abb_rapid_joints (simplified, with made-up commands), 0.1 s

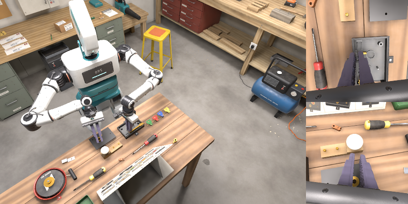R joints 84 47 -86 134 -127 97 95, 455 -186 975, 55 -11 -83, -20 -98 0, 13. L joints 82 15 -77 87 -98 96 -8, 475 12 950, 1 -7 -100, -98 -19 0, 9. Torso joints 375. Base. Camera 1171 -279 2103, -53 36 -77, 56 83 0
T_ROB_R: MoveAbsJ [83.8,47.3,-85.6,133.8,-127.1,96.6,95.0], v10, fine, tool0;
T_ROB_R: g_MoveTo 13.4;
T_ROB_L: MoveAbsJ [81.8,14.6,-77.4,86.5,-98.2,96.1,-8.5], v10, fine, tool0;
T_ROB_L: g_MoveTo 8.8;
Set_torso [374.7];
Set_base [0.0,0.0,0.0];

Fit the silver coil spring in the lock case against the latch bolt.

T_ROB_R: MoveAbsJ [87.9,47.5,-87.8,131.6,-120.7,106.5,112.6], v400, fine, tool0;
T_ROB_L: MoveAbsJ [80.8,11.2,-80.2,84.6,-99.5,96.3,-11.3], v200, fine, tool0;
T_ROB_L: g_MoveTo 0.0;
Set_torso [371.5];
